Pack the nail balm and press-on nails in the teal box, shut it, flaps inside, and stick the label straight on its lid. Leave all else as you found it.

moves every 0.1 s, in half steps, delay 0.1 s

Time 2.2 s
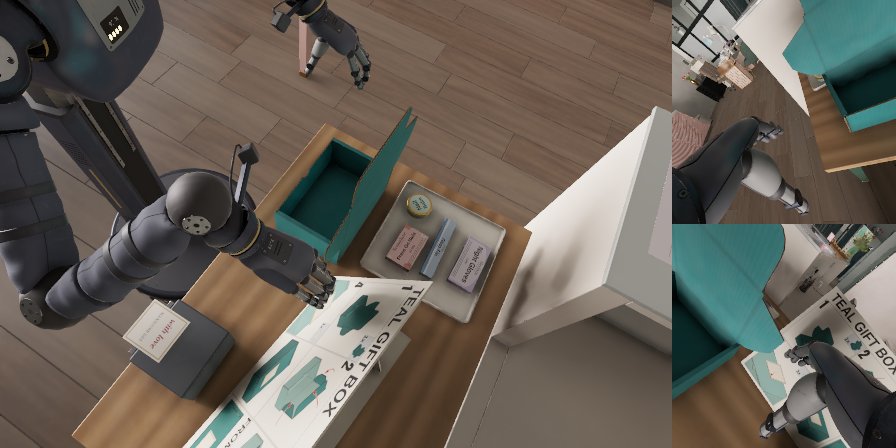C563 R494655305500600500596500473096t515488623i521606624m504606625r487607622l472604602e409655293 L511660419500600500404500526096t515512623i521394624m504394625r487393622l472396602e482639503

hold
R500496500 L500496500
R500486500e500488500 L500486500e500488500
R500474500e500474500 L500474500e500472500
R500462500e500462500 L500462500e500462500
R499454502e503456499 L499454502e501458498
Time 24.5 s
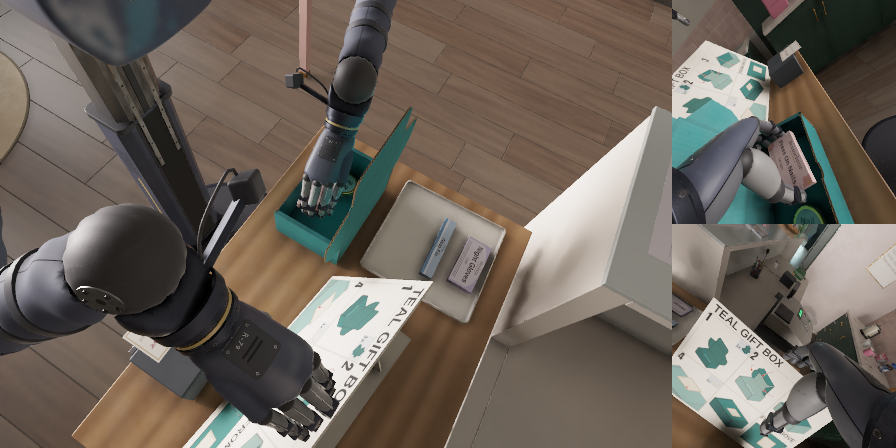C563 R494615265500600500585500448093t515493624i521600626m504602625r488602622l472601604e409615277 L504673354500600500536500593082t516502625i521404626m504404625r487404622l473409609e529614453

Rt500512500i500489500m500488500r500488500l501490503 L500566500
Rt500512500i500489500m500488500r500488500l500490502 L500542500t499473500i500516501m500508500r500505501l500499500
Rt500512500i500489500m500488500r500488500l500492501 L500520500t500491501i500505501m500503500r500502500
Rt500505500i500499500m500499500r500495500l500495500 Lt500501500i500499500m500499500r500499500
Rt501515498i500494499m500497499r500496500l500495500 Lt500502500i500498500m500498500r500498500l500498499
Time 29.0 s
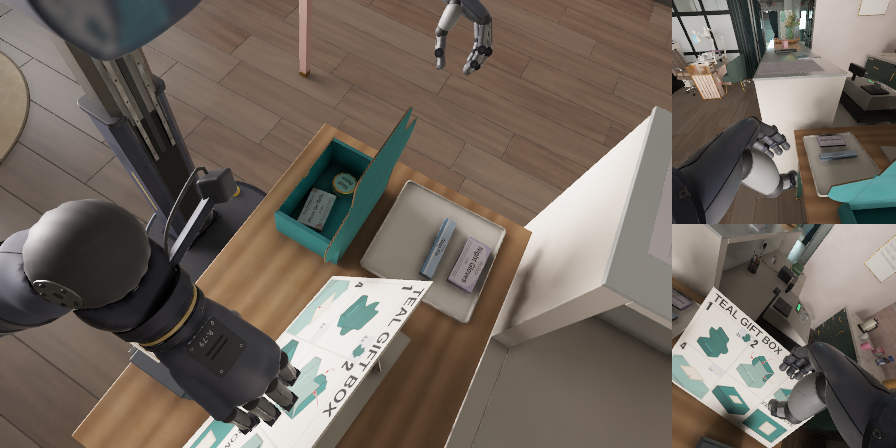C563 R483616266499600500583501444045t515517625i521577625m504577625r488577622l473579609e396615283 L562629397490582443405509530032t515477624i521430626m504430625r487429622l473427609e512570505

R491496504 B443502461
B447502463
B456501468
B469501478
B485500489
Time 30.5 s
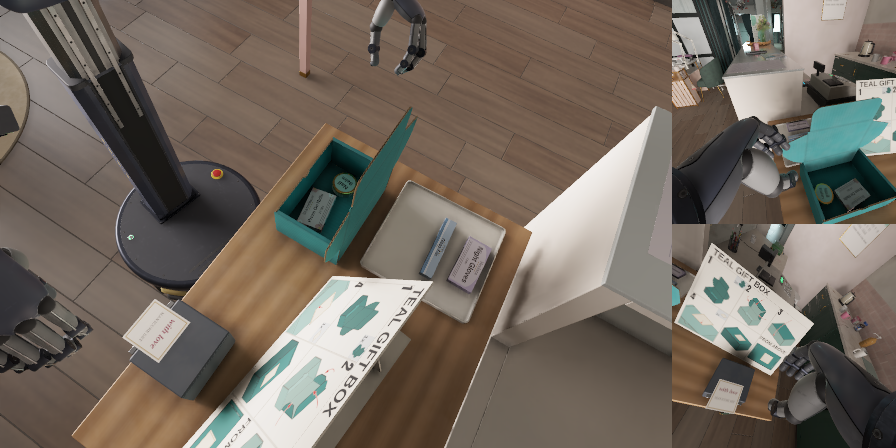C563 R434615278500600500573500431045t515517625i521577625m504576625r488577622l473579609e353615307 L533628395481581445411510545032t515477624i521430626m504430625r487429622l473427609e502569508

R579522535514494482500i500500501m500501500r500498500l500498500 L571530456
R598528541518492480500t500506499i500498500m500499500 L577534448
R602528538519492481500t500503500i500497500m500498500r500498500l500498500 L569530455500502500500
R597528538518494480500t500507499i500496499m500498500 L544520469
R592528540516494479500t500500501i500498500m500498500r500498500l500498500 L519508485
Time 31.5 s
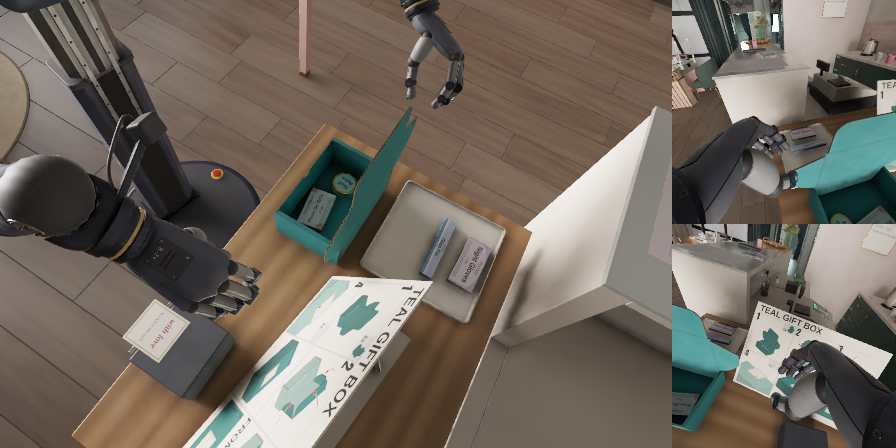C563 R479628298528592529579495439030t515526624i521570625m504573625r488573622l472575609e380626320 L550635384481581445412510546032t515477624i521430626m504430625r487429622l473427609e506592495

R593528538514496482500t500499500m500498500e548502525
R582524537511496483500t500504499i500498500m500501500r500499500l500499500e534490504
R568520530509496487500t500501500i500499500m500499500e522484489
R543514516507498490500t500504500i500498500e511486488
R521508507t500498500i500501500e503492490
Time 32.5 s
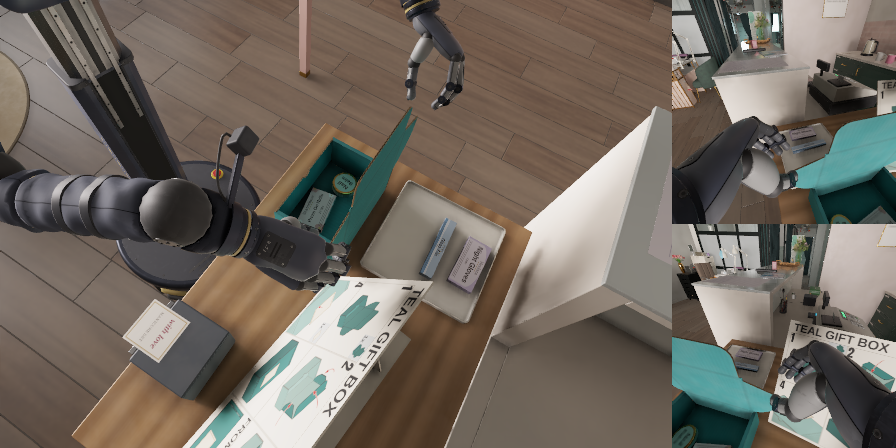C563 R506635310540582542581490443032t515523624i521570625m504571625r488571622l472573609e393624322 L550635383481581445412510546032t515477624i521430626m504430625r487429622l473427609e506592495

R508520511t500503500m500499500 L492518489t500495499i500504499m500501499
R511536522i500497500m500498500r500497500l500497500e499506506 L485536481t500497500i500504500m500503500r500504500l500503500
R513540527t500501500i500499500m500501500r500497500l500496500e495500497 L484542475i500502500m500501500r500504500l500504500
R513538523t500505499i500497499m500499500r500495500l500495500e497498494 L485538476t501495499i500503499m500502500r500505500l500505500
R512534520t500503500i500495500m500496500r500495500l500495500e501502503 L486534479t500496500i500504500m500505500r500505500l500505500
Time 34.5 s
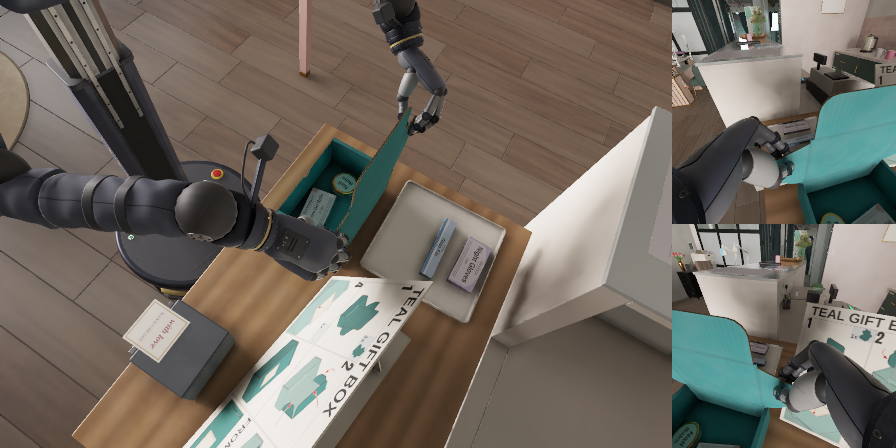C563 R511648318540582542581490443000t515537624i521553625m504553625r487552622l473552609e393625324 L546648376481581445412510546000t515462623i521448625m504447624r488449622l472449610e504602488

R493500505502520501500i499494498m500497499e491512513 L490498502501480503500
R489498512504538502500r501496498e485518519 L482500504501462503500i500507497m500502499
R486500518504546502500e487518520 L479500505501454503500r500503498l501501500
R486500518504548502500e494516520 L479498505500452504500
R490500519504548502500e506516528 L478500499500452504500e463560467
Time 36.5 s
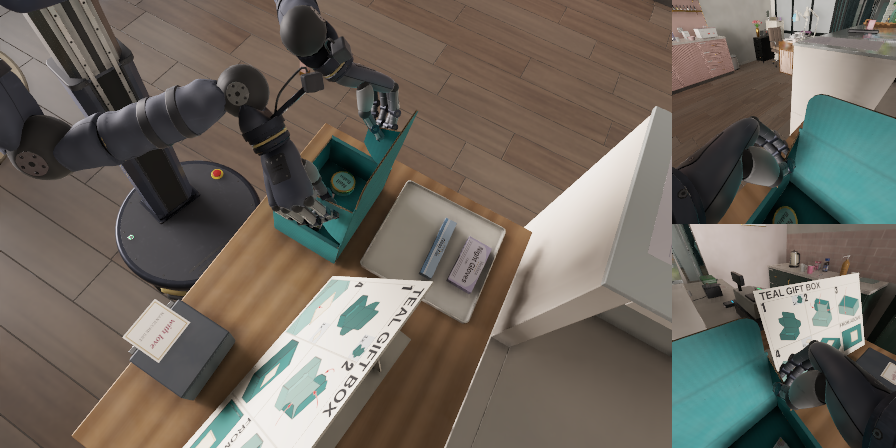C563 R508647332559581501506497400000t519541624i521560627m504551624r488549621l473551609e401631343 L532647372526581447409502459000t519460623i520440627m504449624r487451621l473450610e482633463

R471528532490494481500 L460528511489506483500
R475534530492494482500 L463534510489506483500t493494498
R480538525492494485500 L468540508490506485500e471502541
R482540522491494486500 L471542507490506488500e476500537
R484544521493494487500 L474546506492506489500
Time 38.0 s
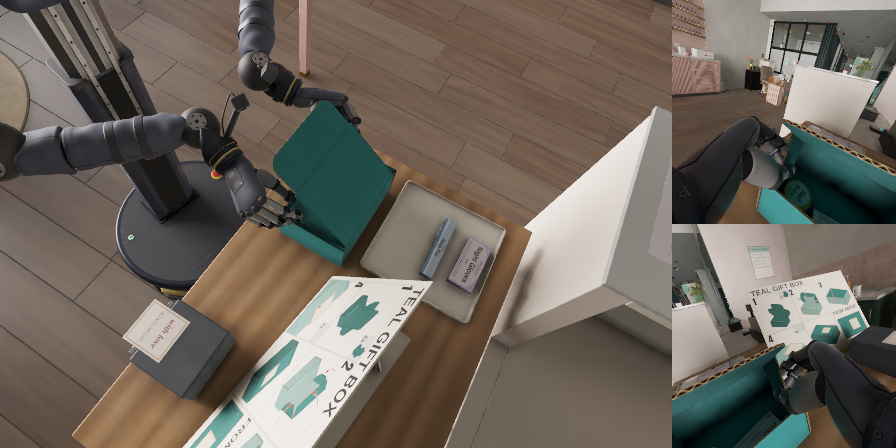C563 R494666341581558492508476403012t516534624i522566626m504556624r488553621l473556609e376641347 L517666380545557432411524462012t515467625i520434626m504444624r487447621l473445610e465635482

R502502501500500500500t499497500i499499499l500507500 Li501502499m500495501r500491501l500494500
Ri500497499 L501502498i501503499r500496500l500495500
Ri500496499 Li501504499
R498500499t500498500i500497499m500503500r500502500l500503500 L500502500t500502500i500502499m500498500r500498500l500496500
R490500493500498500500 L502500510i500502499m500498500
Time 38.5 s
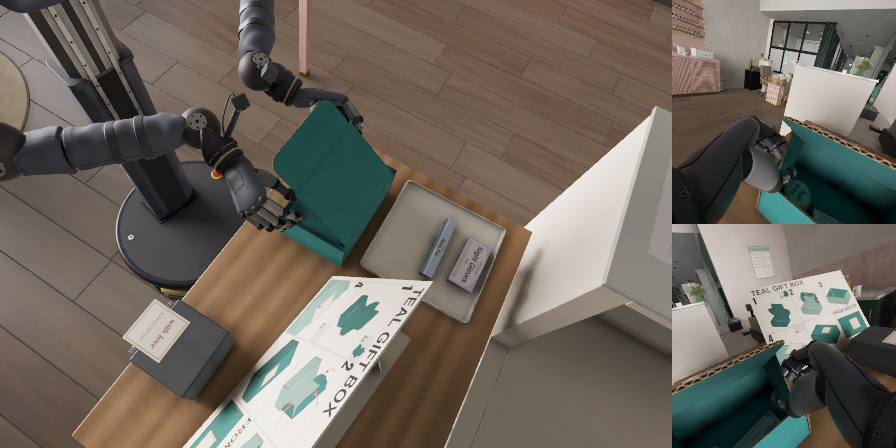C563 R494667341581558492508476403022t515529624i521569625m504564625r488565622l473567609e376641347 L517667380545558432411524462021t515470625i521433625m504436625r487435621l473434610e465635482

R480498487500494500500l500502500 L502498522500504500500t500502500m500498500r500498500l500498500
R462492498499482502500 L490494536500518504500e527460560
R450482517495472502500i500499500 L481488544497532510500t500503500i500498501m500497500r500497500l500497500e546434584
R451464544486472506500i500500501e449488459 L503486545495536527500i500497501e570412585
R461444570474476511500e474492477 L534484538492532545500t500504500i500495501m500496500r500496500l500496500e592392570
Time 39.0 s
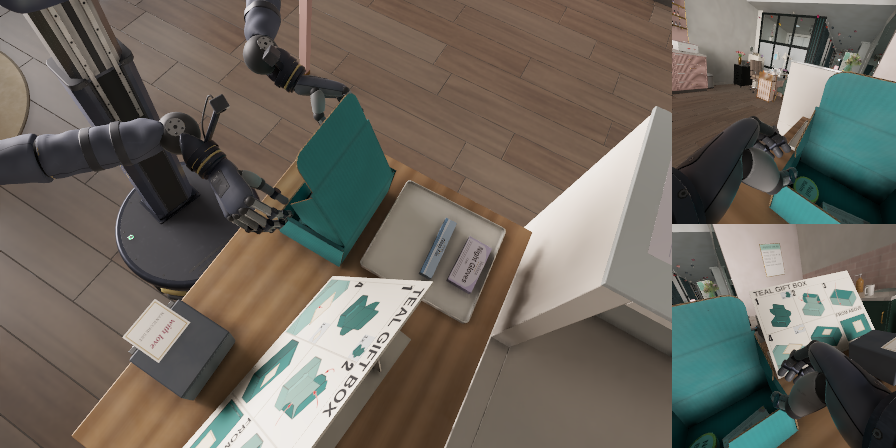C563 R486665341581558501520475405024t515528624i521566624m504567625r488567622l473569609e366639340 L515665387534559426406521473024t515473625i521434625m504433625r487432621l473431610e470627494

R470434582467478514500e490496493 L555482529491530554500t500503500e603378548
R476434578466480513500e504500502 L559484520493528555500t500503500i500496500m500497500r500497500l500497500e600376526
R488442561470484514500e517502502 L551488507495522547500t500504500i500496500m500496500r500496500l500496500e580402502
R501450546476486510500 L540490492497516535500r500497500e563432484
R508456536477488508500 L536494483497516530500
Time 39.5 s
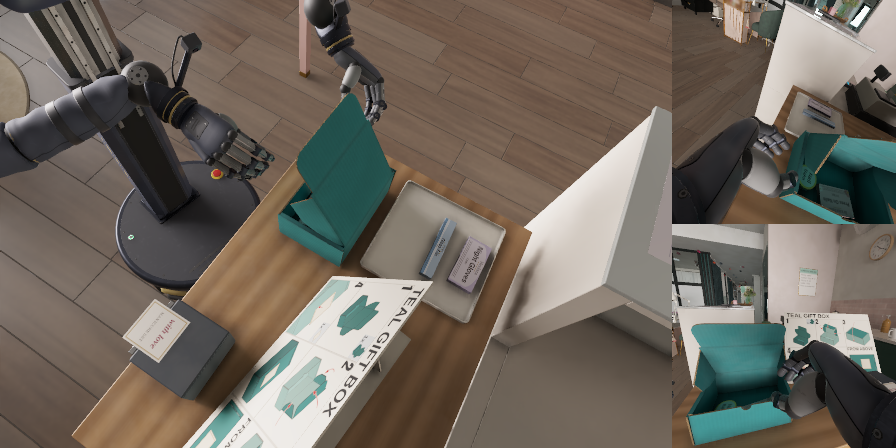C563 R478649360573568499541455421024t515528624i521566625m504567625r488567622l473569609e364639338 L525662393486557419403476499035t515478625i521428626m504428625r487427621l473426610e494599504

R511460531480488508500 L536496483497514528500t500505500i500496500m500496500r500496500l500496500
R516466520486490506500 L533498481498510521500t500504500
R521474511488494505500 L526500477500508516500
R524478506489494503500 L520498475500508513500e530486466
R524480506491494504500 L517498473500508513500
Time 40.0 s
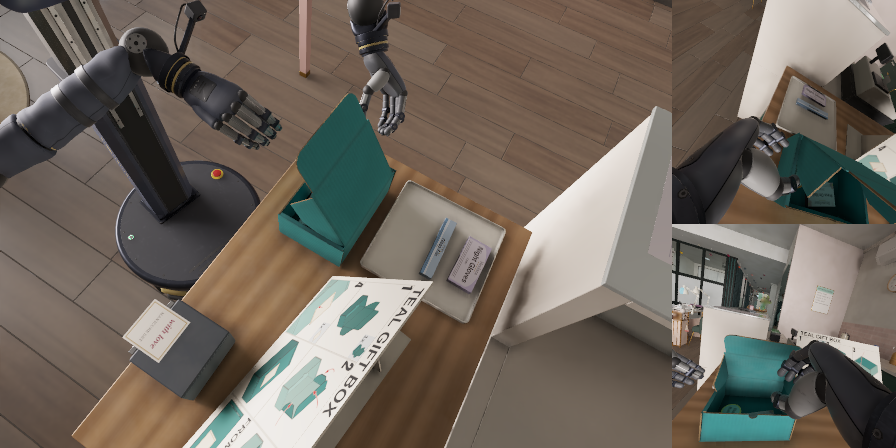C563 R482639367569572494552445434024t515528624i521566625m504567625r488567622l473569609e374638338 L533661388464549421412454511045t515483625i521423626m504423625r487422621l473421610e508588494

R522480505491494504500 L519500474500508513500
R522478505491496504500 L522500476499508511500
R529476504488494505500e542488493 L529502470500508513500t500504500i500496500m500496500r500497500l500496500
R546466504486492506500e558482490 L537502456499512522500
R555462502483490507500e566476490 L541500445497516528500m500497500r500497500
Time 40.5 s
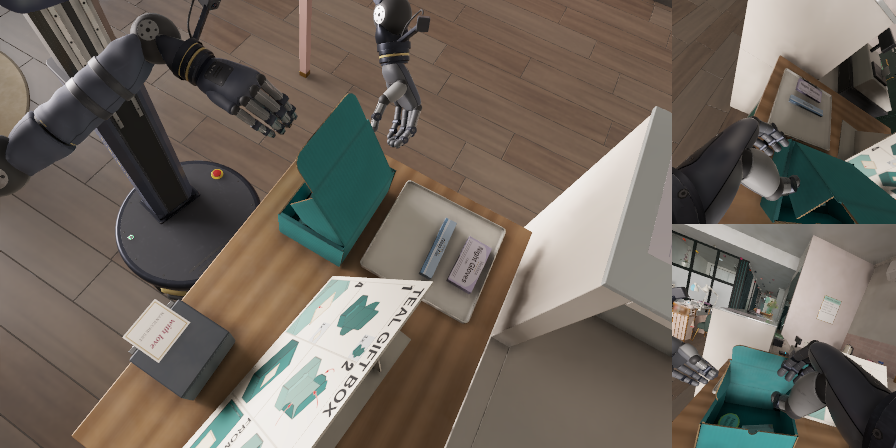C563 R488634368566574491557442442024t515528624i521566625m504567625r488567622l473569609e382636338 L539661381454544423418445517047t515484625i521422626m504422625r487422621l473420610e513587486

R558462502483490507500 L539500439497518528500t500505500i500496500m500496500r500495500l500496500
R550466500486492506500 L534502436495518527500
R543470500486492504500 L526504434495516527500
R536474501488492505500 L511508433494516524500t500504500i500496500m500496500r500496500l500497500
R524480502491496504500 L480514426491518520500l500497499
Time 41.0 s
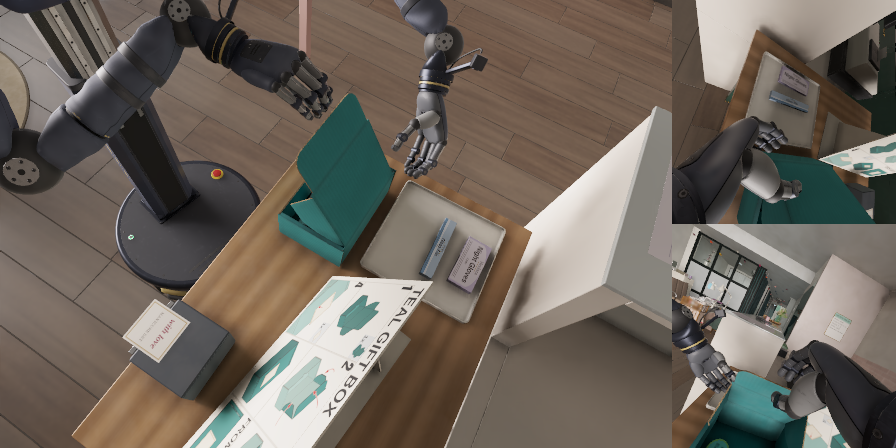C563 R502625369563576485564438456024t515528624i521566625m504567625r488567622l473569609e398630336 L548661365433526431439427531059t515490625i521416626m504416625r487415621l472413610e514600462

R513488500495498502500 L452522424488518518500t500504500i500496500m500496500r500496500l500496499
R504494500 L443522433489516512500
R500498500 L452518450491510509500i500498500m500498500r500498500
L469510470494506503500
L485506485497504501500
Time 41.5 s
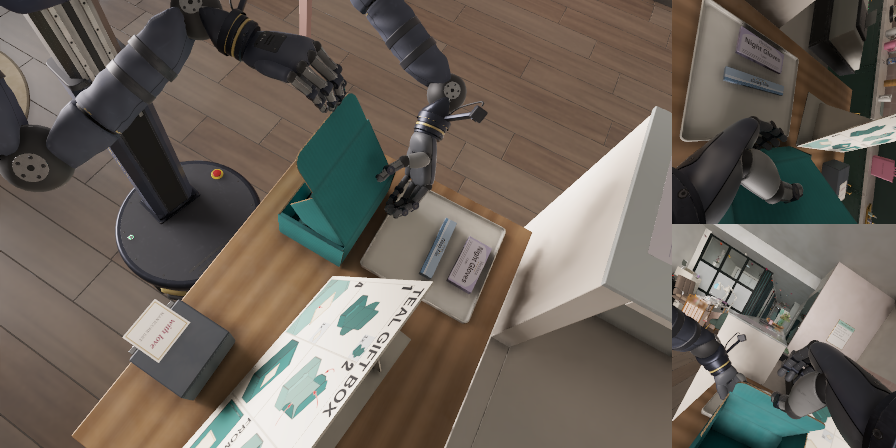C563 R506622369562577483567437460024t515528624i521566625m504567625r488567622l473569609e402628336 L537664348420509440456423547068t515495625i521412626m504412625r487411621l472409608e509607436

hold
hold
L500500500
hold
R498506499t500501500i500499500r500498500l500498500 L497500501
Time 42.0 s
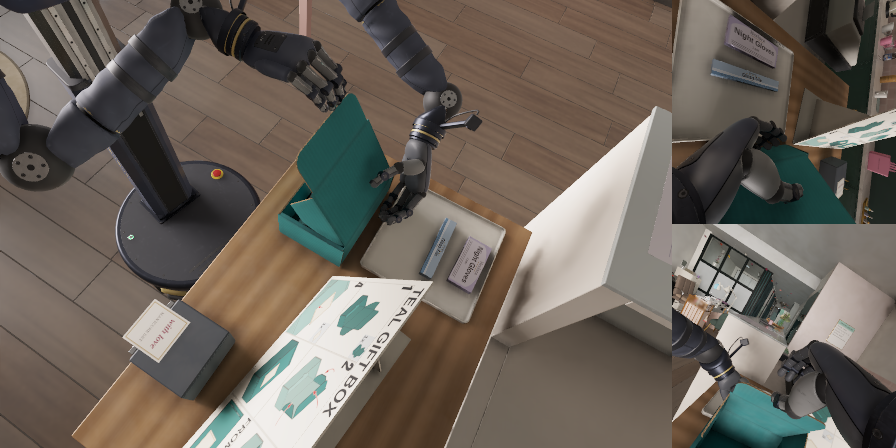C563 R506622369562577483567437460024t515528624i521566625m504567625r488567622l473569609e402628336 L535665346419508441457424549069t515495625i521411626m504411625r487410621l472409608e508608432

R500526500497500494500t501507499i500496499m500499500 L495500502
R503544499496500491500t500503500i500497500m500496500r500497500l500497500e480510499 L494500503501500503500
R510546494t501508498i500496499m500498500 L495500504502500505500
R517538489t499498500i500501500m500500501l500499500 L496500503503500506500
R520534488t500502500i500499500m500499500r500499500l500499500 L497500501505500507500
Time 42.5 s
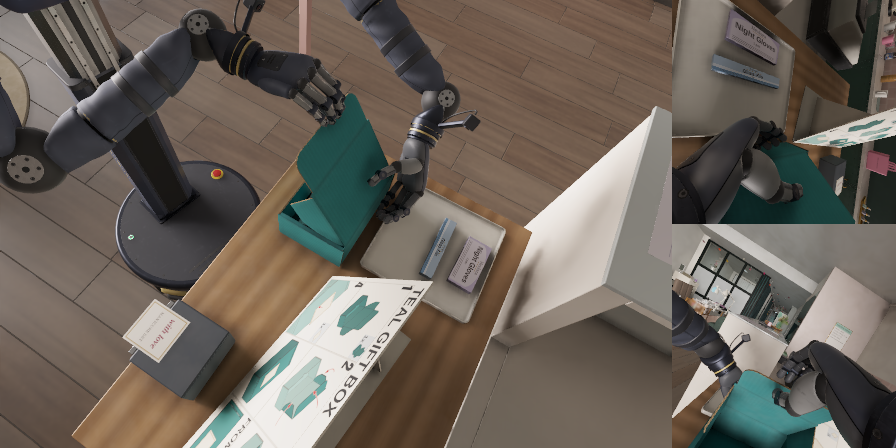C563 R508630368565574481564434461015t516534623i521562625m504564625r488564622l473566609e399629336 L534665346419506441459422548069t515495625i521411626m504411625r487410621l472409608e508608434

R516526491t500508498i500495499m500497499r500495500l500495500 L497500501
R507514495t500501501i500497501m500495500 L499500502501500503500
R500502500498500499500t500501501i500497500m500496500r500495500l500495500 L499500502
Rt499499502i500497501m500496501r500495500l500495500
Rt500502501i500495500m500495500r500495500l500495500
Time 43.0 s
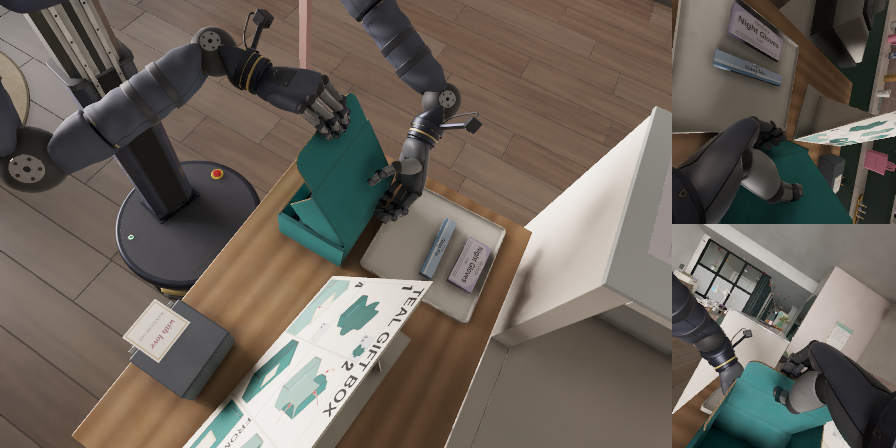C563 R510634366565573481564433462009t515535624i521559625m504560625r488558622l473560609e399630336 L534665347419505442462420546069t515495625i521411626m504411625r487410621l472409608e508608433

R500500500t500504500i500495500m500495500r500495500l500495500
Rt500505500i500494500m500494500r500495500l500495500
Rt500506500i500495500m500495500r500500499
R500500500497500496500t500505498i500497499m500499499r500498499l500496500
R498504499488500480500t502518492i500492495m500497497r500497499l501499499
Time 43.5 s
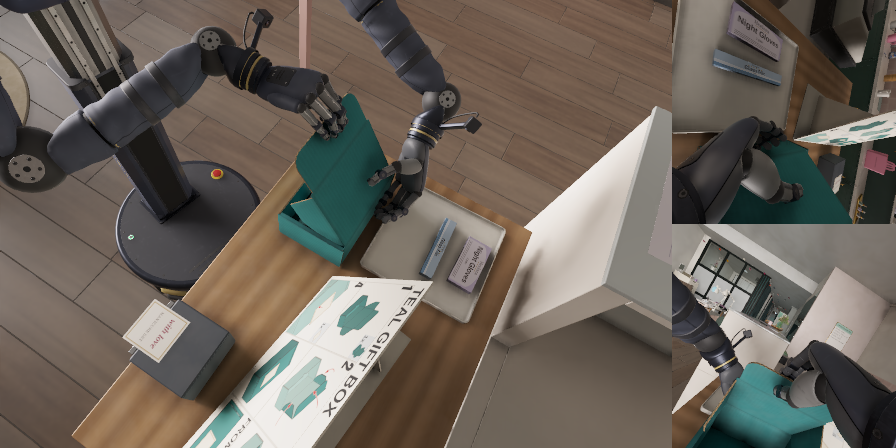C563 R510634366566573481564433462000t515538626i521553626m504553626r488554622l472554610e399630337 L534665347419505442462420546069t515495625i521411626m504411625r487410621l472409608e508608433

R498506499480500465500t504530485i499486493m501494496r500497499l501498499e481510501
R497508501476500460500t504533483i499483492m501493496r501496498l501497499
R497508501475500457500t504531484m501493496r501495498l501498499 L499500502499500497500
R496512503477500458500i500482491m500492496r501496498l501497499e502502510 L499500502
R495516502477500458500l502496499e513498509
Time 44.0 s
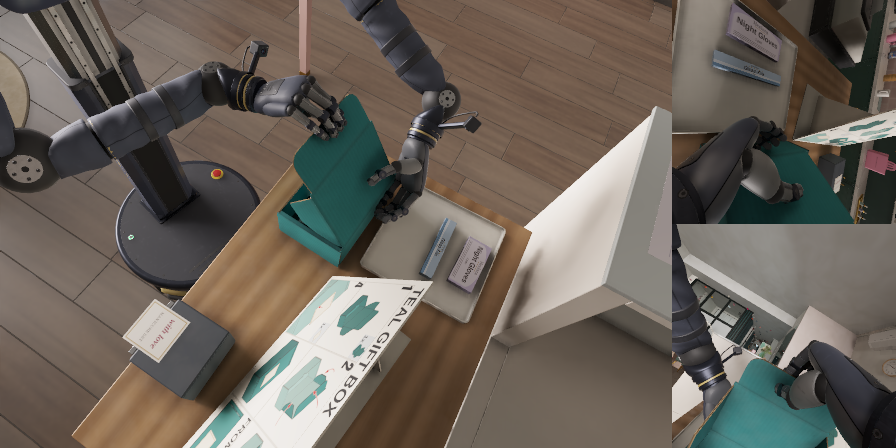C563 R510635366584544469538410478000t515541624i517554625m504553624r488552621l472554610e395632338 L533665347419506442461421547069t515495625i521411626m504411625r487410621l473409608e508608434

R495520502475502457500m500493497l502497499e521498516
R491526504477502458500
R491532504480500465500t502530485i497482492r500497499l500496499
R494538503486500472500 L498500499
R501540498491500479500
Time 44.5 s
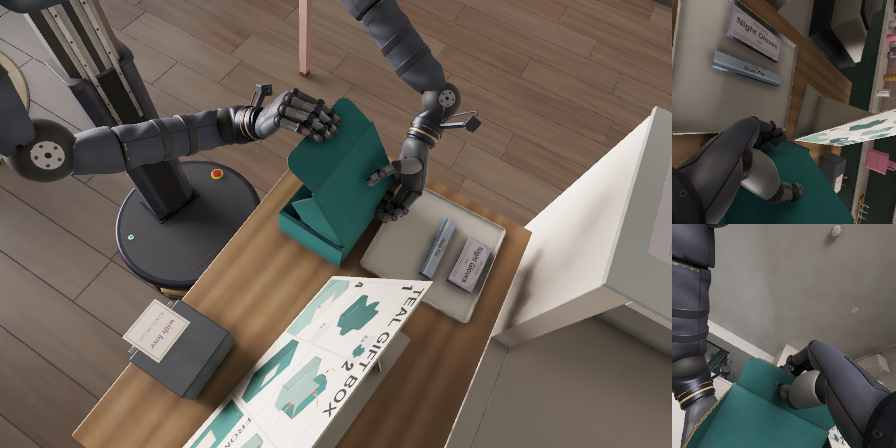C563 R508640368593506464506400498000t517541624i523554625m504553625r488553621l473555610e400632342 L534665347419506442461421547069t515495625i521411626m504411625r487410621l473408608e508608434

R507544495494500486500t501520492i498488495m501495498r500497499l500497499 L498500499498498499500
R512544490t500504499i499497499m500498500r500499499l500500499 L495500502495498493500l499502501
R512536490504502505500t501499500i500502500m500501500r501500500l500502500 L492500502494500490500
R505510496513502518500t501499499i500504500m500502499r500502500l500505501 L492500502497500494500l499503501
R497488501522502532500i501502500m500500499r501500500
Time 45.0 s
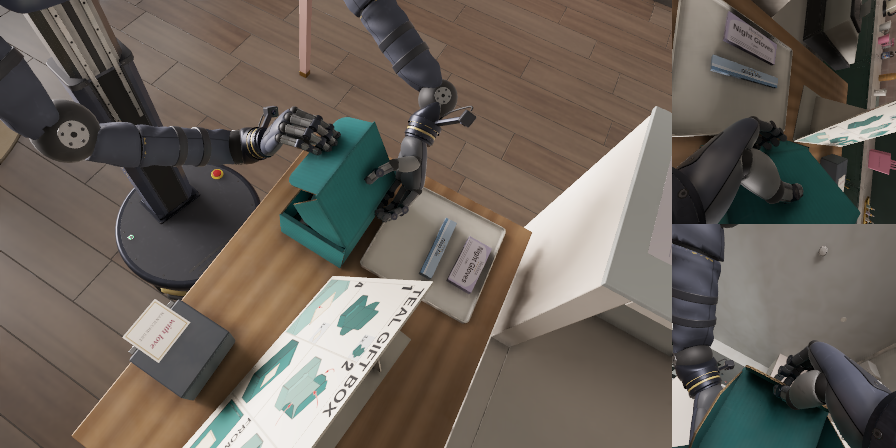C563 R509649367593499464499400501002t516538625i522555625m503556626r488555622l473555609e405632352 L533665347419509442456425550069t515495625i521411626m504411625r487410621l473407608e508609438

R490476502526500541500r500499499l500501500
R487470502528500545500t500498500i500503500m500502500r500502499l500504500 Ll499504501
R488468505529500547500t499489501i499510500m500509500r500510499l499512499 Ll499503501
R489466508529500547500t499487501m500508500r500512500l500508500e466506487 Ll499502501
R486464509530500546500t499491500i499507500m501511500r500511500l499508499e484502492 Ll499500500
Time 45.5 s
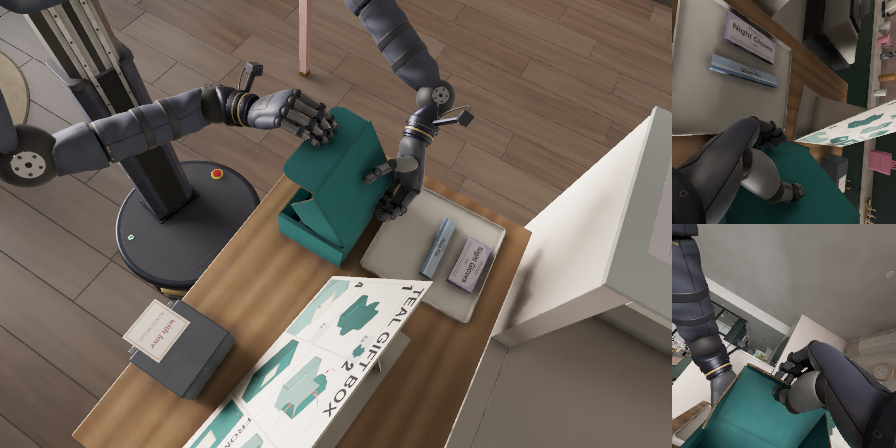C563 R506643369585543468537410477015t516533624i523562625m503562625r488562621l473565610e392635342 L532665347419509442456425550069t515495625i521411626m504411625r487410621l472410609e508610440

R487466507528500545500t499492500i499507500m501509500r500508500l500508500
R492476507521498534500m500506500 Ll501499500
R495488504509498516500m500502500
Rt500499500
hold
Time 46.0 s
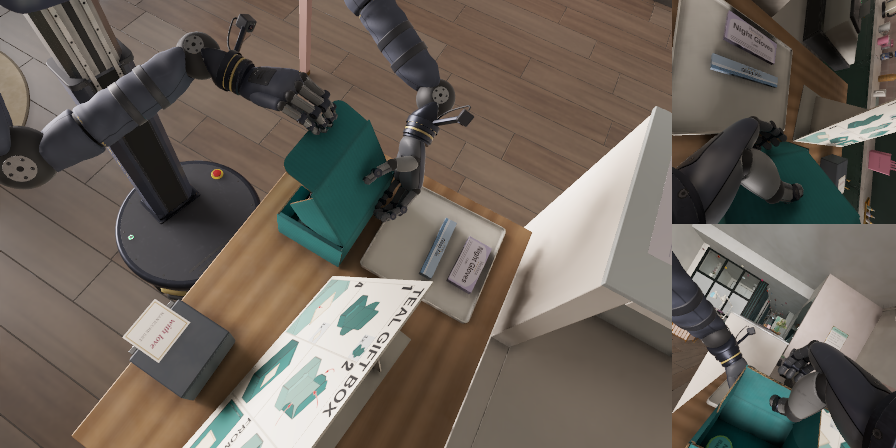C563 R503638371569570479561429463034t515522624i521571625m504572625r488572621l473574609e391635341 L532665347419508442456425550069t515495625i521411626m504411625r487410621l473409609e508610440

hold
R495508502 L496500500497500494500
R487518507 L490500502493504483500
R483524511500502500500 L487500502492504477500e506498531
R482526513 L489500503493504483500e503498524
R483530511 L491502504495502488500t500501500e500502518
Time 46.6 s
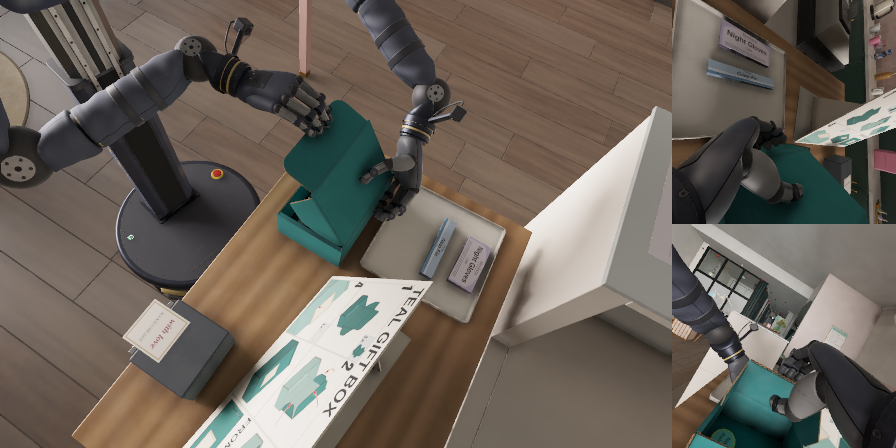C563 R501641372569570479560429463034t515522624i521571625m504572625r488572621l473574609e389636342 L531665347419514443450432553069t515495625i521411626m504411625r487410621l473409608e509610444

R484530509 L492502502497502489500e499504515
R485528508 L495502502497502489500
R484530509 L495502502497502489500
R485530508 L495500502497502489500
R487530507m500498500 L495500502496502491500t499500500
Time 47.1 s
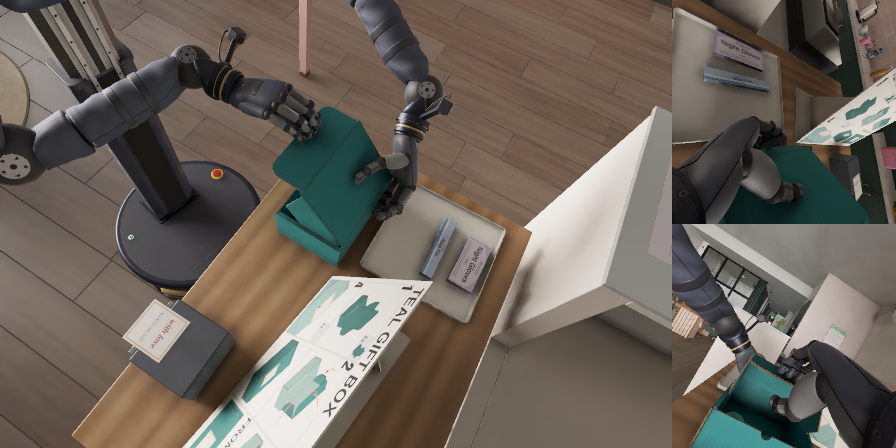C563 R497649375569570478560429463034t515522624i521571625m504572625r488572621l473574609e384638344 L529666348420521444444440557070t516496625i521411626m504411625r487410621l473409608e509610448

R494532503 L497500501497500494500
R500534500
R507534495m499498500e505500498
R513532493
R516528491
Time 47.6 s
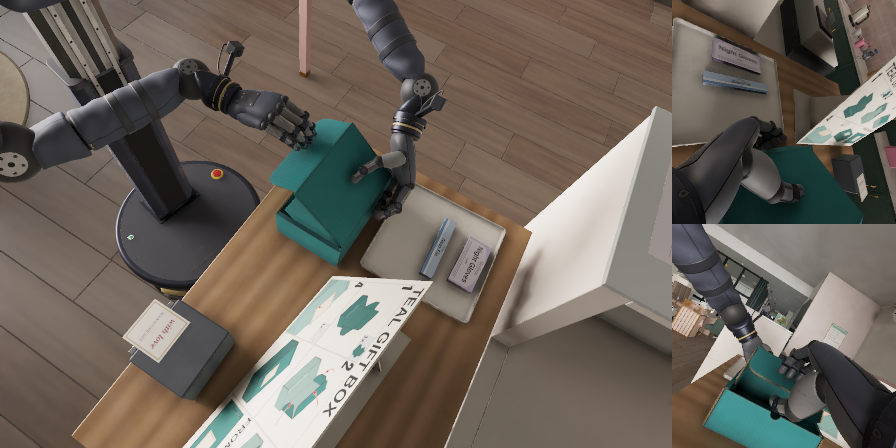C563 R495657375569569478560429463034t515522624i521571625m504571625r488572621l473574609e383639345 L528666349421524444441444558070t515496625i521411626m504411625r487410621l473409608e508611450

R518526487
R521526486m500502501
R524524485 L498502499500500500500
R517528489m500504502 L496502500497502494500
R510532494m501504501r500500501 L490504502494502486500l500501501
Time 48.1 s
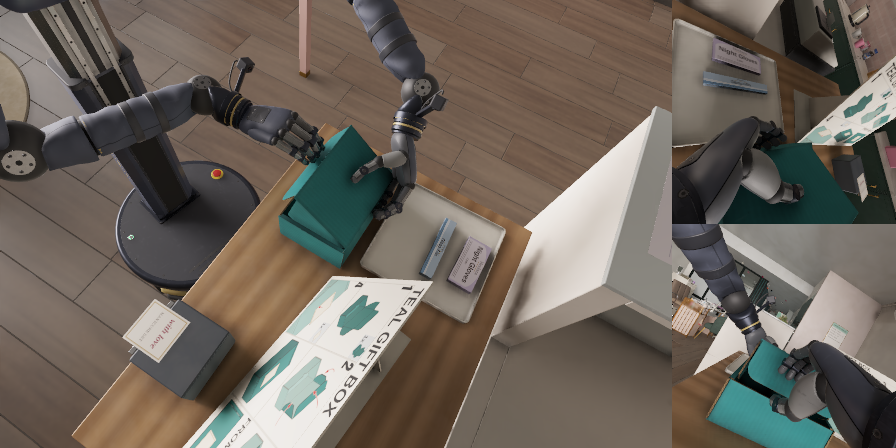C563 R500664372569569478560429463033t515522624i521571625m503569625r488572621l473574609e386639346 L528666348421524444441444558070t515496625i521411626m504411625r487410621l473408608e509611450

R501536498 L489504503494502481500
R494534503 L486504504493502478500
R486526509m500503501 L486508504493502476500
R476516515 L484510505492502473500r500501500l499500500
R470502518e483504498 L484510505491502470500l499499500
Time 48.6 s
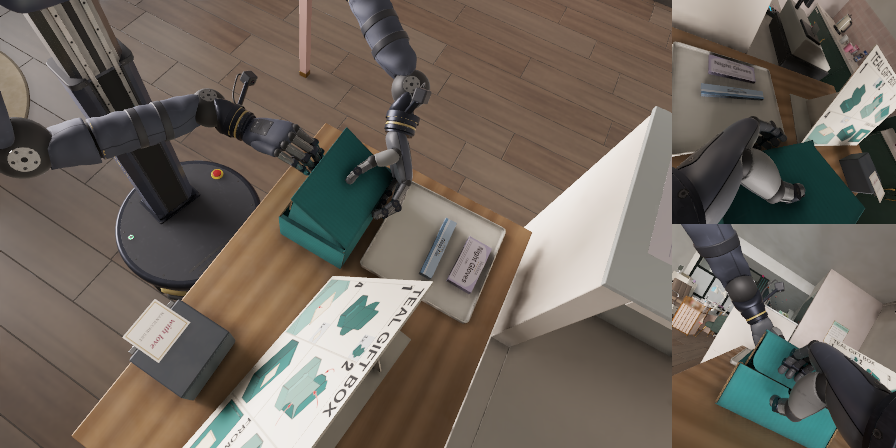C563 R499672373569569478560429463034t515522624i521571625m504571625r488572622l473574609e386639348 L527667349425535444434459563070t517496625i521411626m504411625r487410621l473410609e507612455

R465492522 L486510504490500468500t495499499
R465484522m500499500 L489514503490500468500t493498499e490510522
R466480521m500498499 L489516503490500468500t492498499
R468476517 L491516504489500469500t492498500l500499500
R470474518 L494514503486500472500t492498500
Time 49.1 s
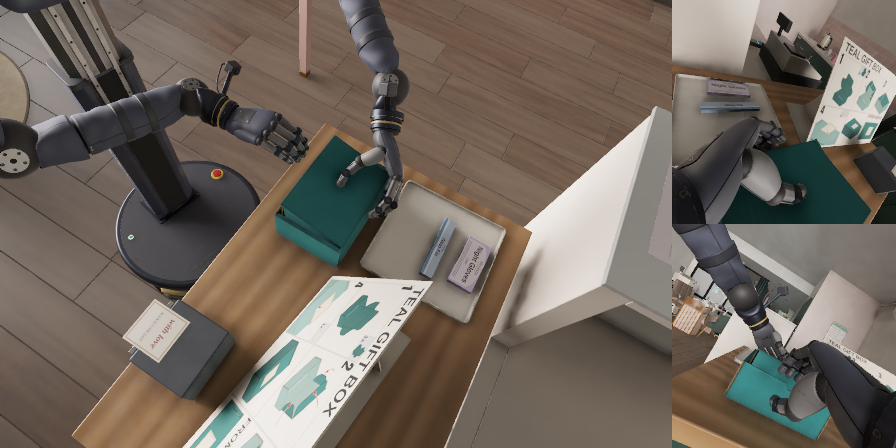C563 R490669379568570478560429463034t515522624i521571625m504572625r488572622l473574609e378641348 L523670350437551441426486566070t517497624i521411626m504411625r487410621l472409609e504616463

R479482514 L496510503488500480500t493498500
R492492507 Lt494498500
L504490502
L509468505t494499500
L512448507t497500500
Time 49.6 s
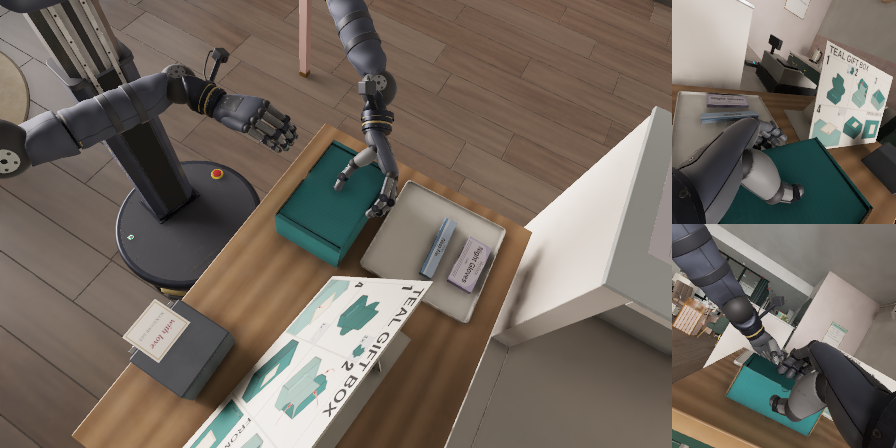C563 R486666381568570478560429463034t515522624i521571625m504571625r488572622l473574609e376641349 L523671350443553438426499567069t513495624i521411626m504411625r487410621l473409609e501618464

R500500500 L509444509t503501500
L505456507t505501500
L503480504
hold
hold
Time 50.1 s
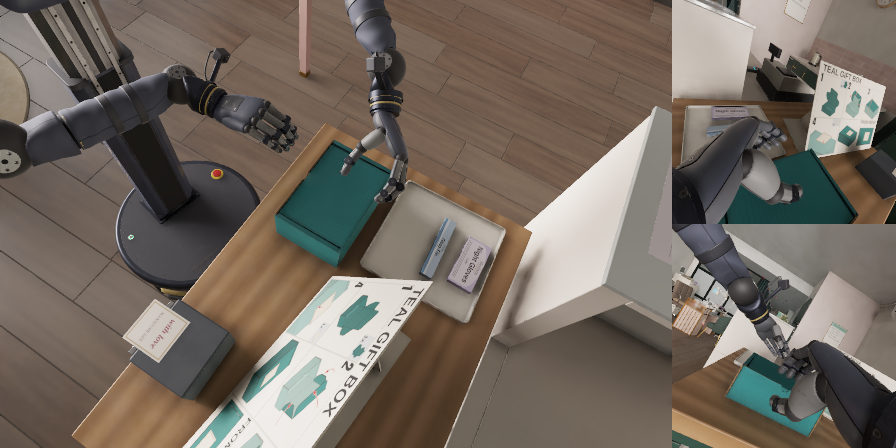C563 R486666381569570478560429463034t515522624i521571625m504571625r488572622l473574609e376641349 L525660352443554437425499567069t514495624i521411626m504411625r487410621l473409609e506611469

hold
Rt500498500i499503500m500499500
Rt500491502i499512502m500490494r500493497l500498500
Rt500479501i497521501m501478477r501477484l503483494
Rt500472499i495528498m502474459r502469463l506467477
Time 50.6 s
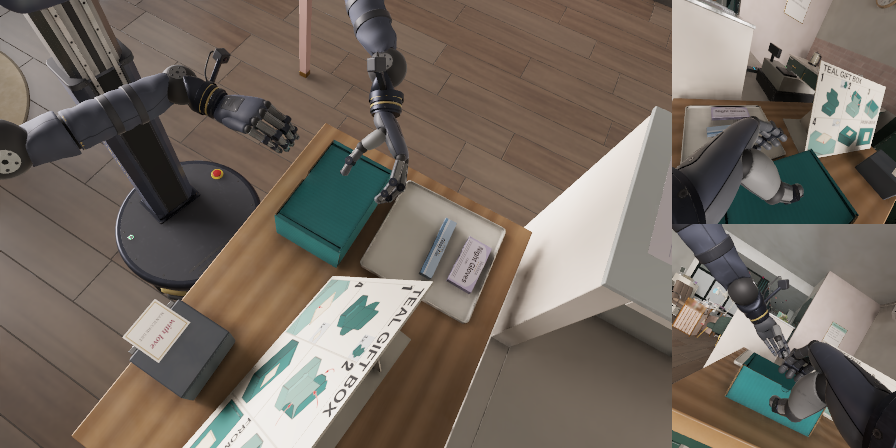C563 R486666381568570478560429463040t515517626i521579627m504565622r488568620l473573609e376641349 L525660352443553437425499567069t515495624i521411626m504411625r487410621l473409609e506611469

Rt500474497i495521497m501484459r502477455l505468460
Ri498513497m501494477r501491466l503483459
Ri499505499m501498491r501499484l500498475
Rm500500495l500501489
Ri499501500r500500498l500501497
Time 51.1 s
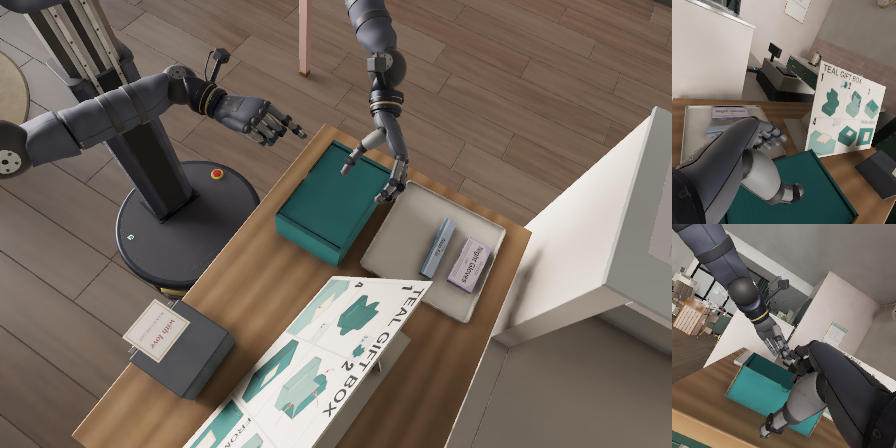C563 R486666381568570478560429463071t515488623i516605624m506543578r490540571l479539564e376641349 L525660352443553437425499567069t515495624i521411626m504411625r487410621l473409609e506611469

Rt500501500i499499500r500500495l500500498 Lt500499500m500501500r500501500l500501500
R483498477499500502500t500509502i499492502 L501498503507512488500t500490500i500508500m500509500r500510500l500509500
R458496443498502504500t500513501i500489501e458488451 L502494510517530473500t500487500i500511500m500512500r500512500l500511500e530462491
R439494420500504504500t500515501i500485501e440482434 L501490514523540460500t500488500i500511500m500512500r500512500
R435494413500504504500t500511500i500488500e434476433 L501490514525544457500t500490500i500511500m500512500r500512500l499510499
